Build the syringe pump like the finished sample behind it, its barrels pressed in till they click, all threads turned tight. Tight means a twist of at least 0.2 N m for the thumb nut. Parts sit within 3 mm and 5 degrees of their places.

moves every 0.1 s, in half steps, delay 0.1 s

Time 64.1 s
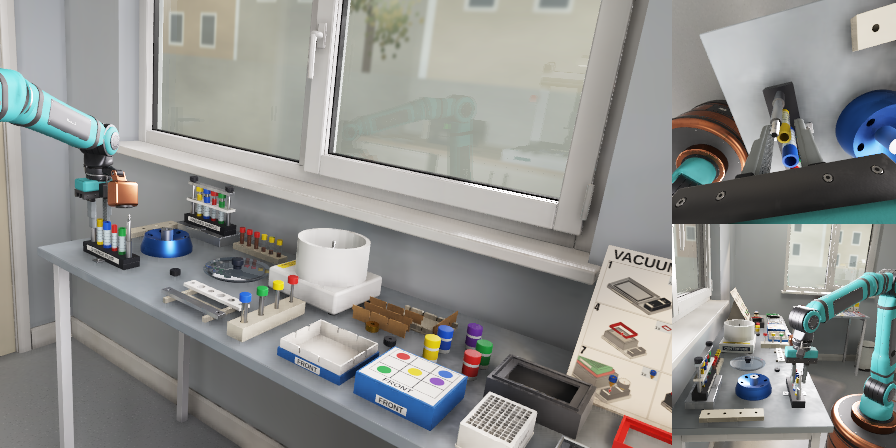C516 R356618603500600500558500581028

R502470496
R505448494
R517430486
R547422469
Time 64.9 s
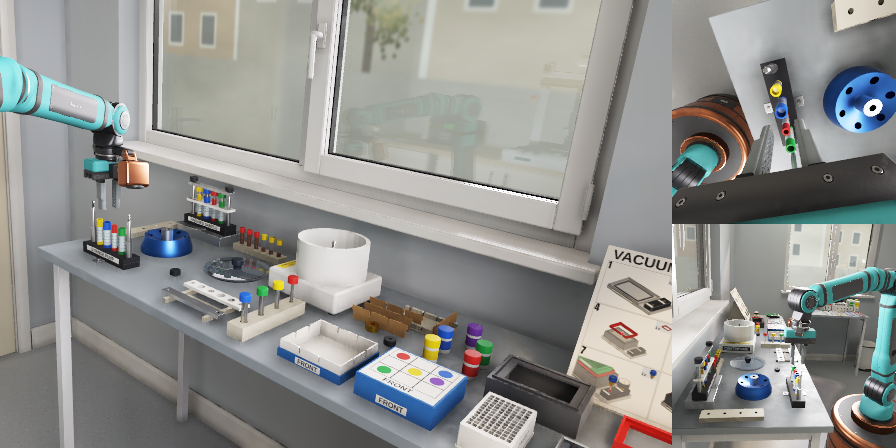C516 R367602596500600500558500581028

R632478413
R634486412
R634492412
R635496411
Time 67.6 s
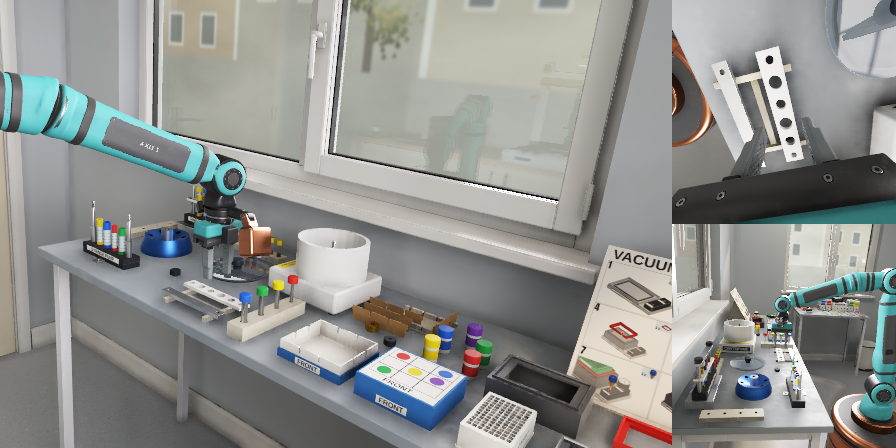C516 R448622544500600500558500581046

R497496500
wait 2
R497498500
R497504500
R499514498
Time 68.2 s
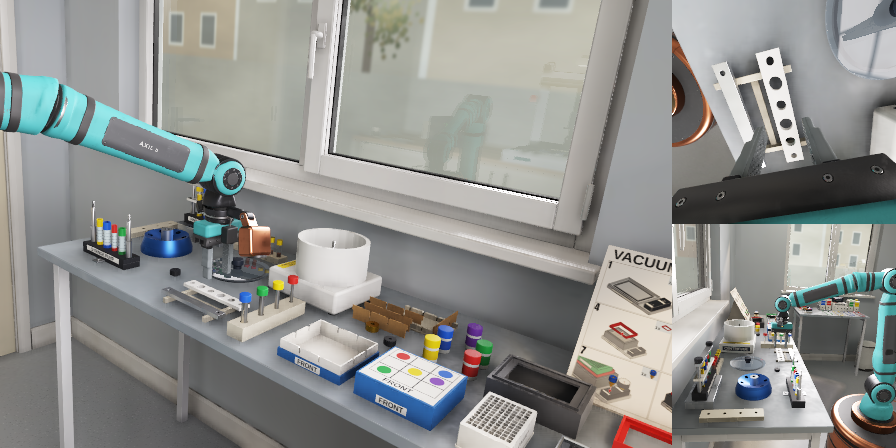C516 R448622544500600500558500581046

R499528498
R498542497
R496550498
R496550498
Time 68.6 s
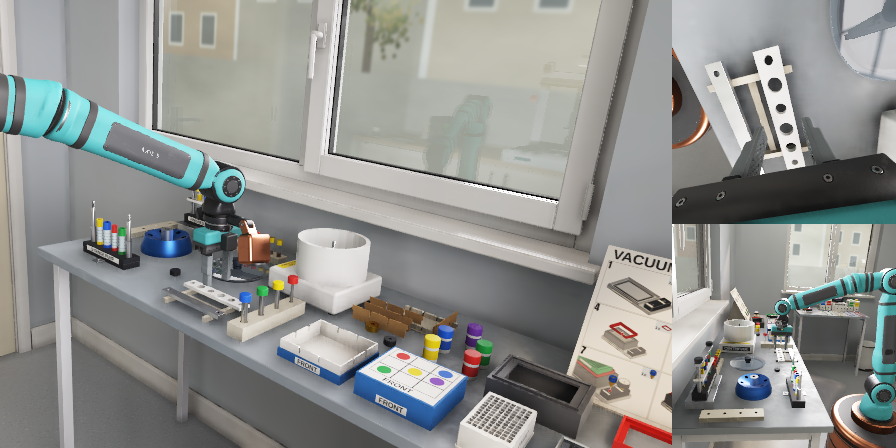C516 R448627544500600500558500581046

R499538498
R499526498
R499514498
R497506500
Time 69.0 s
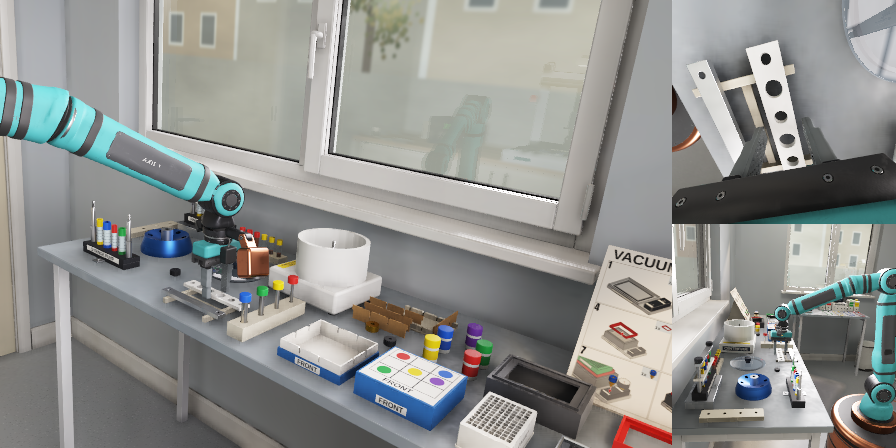C516 R448634544500600500558500581046

hold
hold
R499498498500498500460
R499498498500498500460
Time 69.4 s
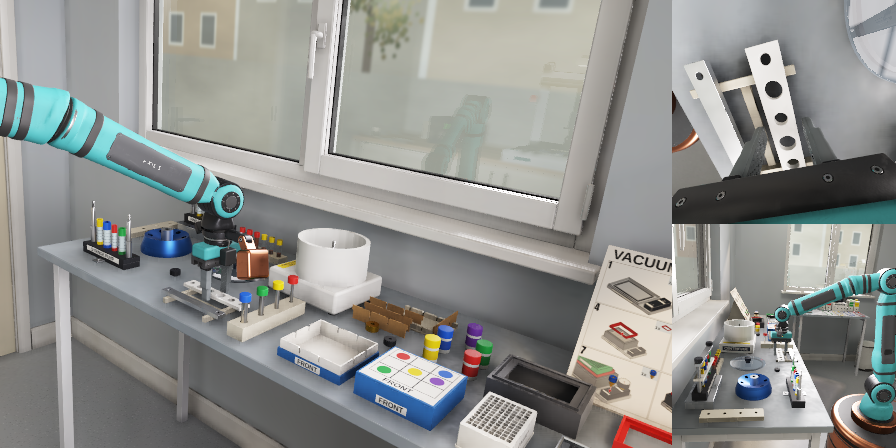C516 R448634544500600500558500581046

R499498498500500500462
hold
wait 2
R498488501
R497474500
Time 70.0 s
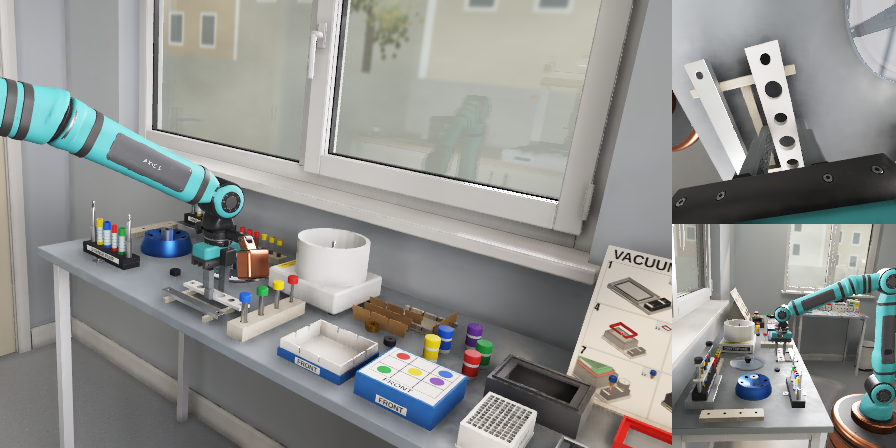C516 R448634544500600500558500581032

R496450501
R491426504
R477400512
R462382522500496500500
